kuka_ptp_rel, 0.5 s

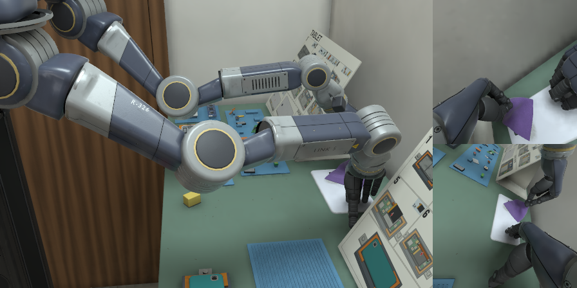R joints 7 65 -48 28 68 -69 -62, 648 -84 26, -3 -13 -99, 33 93 -13, 96, tips 15 -12 123, 21 106 124, 4 106 125, -13 107 122, -28 104 102. L joints -25 58 34 43 -30 -59 3, 709 79 64, -1 0 -100, -100 -1 1, 0, tips 15 -46 123, 24 -46 124, 6 -49 127, -10 -43 56, -22 -42 51. Torso joints 582. Base. Camera 324 -816 559, 5 90 -44, 100 -7 -3

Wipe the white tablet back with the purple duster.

R: PTP_REL {A1 -0.10, A2 0.07, A3 0.03, A4 -0.22, A5 0.04, A6 0.03, A7 -0.08}
L: PTP_REL {A1 0.50, A2 -1.26, A3 -0.15, A4 -2.14, A5 0.14, A6 2.96, A7 0.88}
L: GRIP(0.1)
